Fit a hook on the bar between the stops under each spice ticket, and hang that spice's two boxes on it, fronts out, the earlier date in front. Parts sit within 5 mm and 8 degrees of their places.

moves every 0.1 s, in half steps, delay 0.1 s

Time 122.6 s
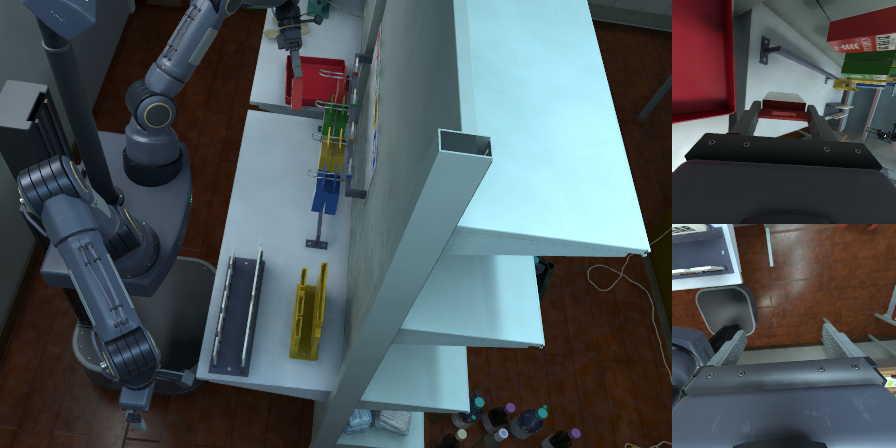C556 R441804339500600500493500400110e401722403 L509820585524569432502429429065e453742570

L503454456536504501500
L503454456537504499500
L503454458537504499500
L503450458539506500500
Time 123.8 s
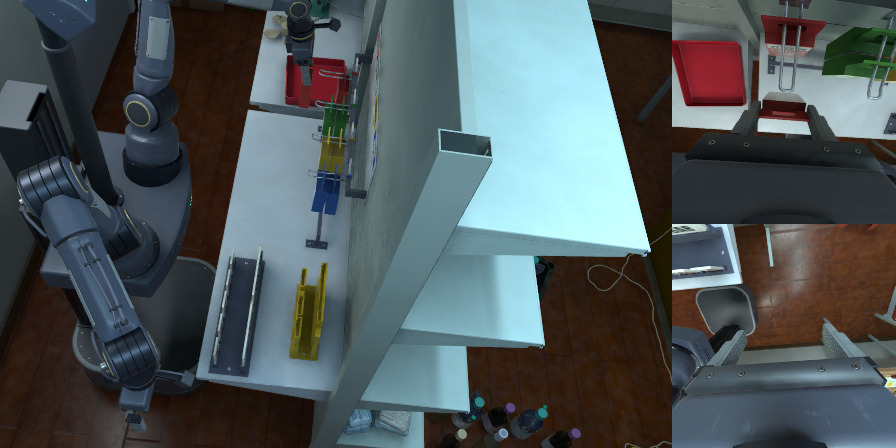C556 R441804339500600500493500400110e401723403 L515793560521598497494498400065e425723553

hold
hold
hold
L506498499
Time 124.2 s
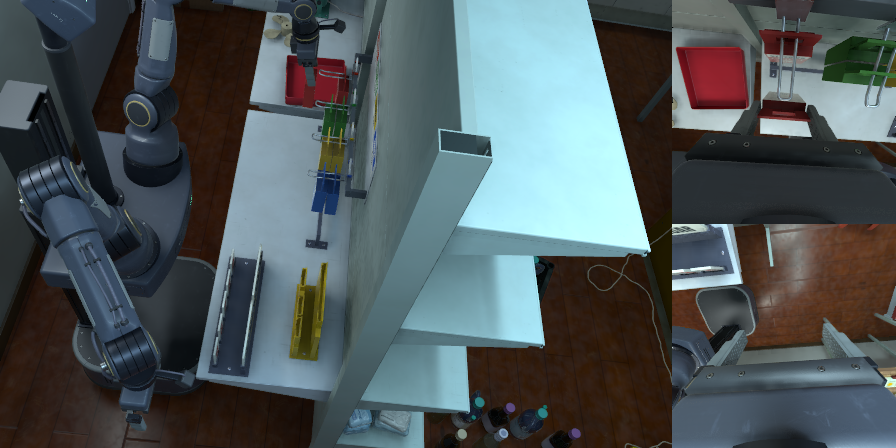C556 R442804339500600500493500400110e401723403 L517793560521598499493500400065e427723552

L518498500
L531500498
L539502498e544506476
L546504497
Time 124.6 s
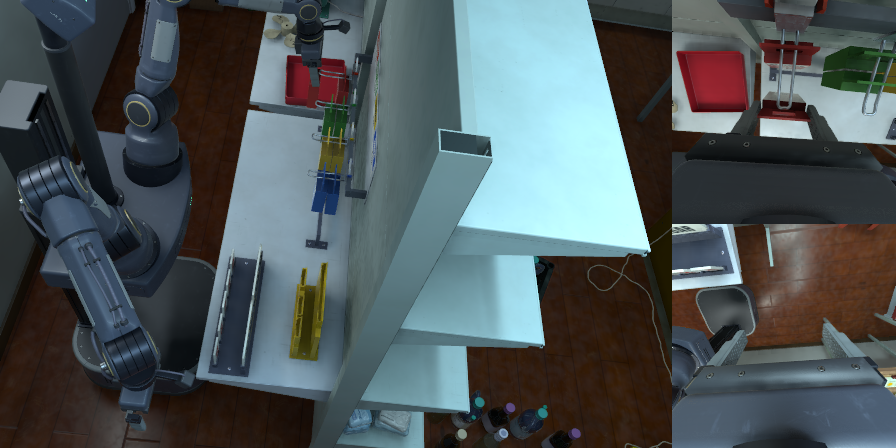C556 R441804339500600500493500400110e401723403 L521793560521598499493500400065e432724551

L547506498
L537506499
L523504499
L508500500
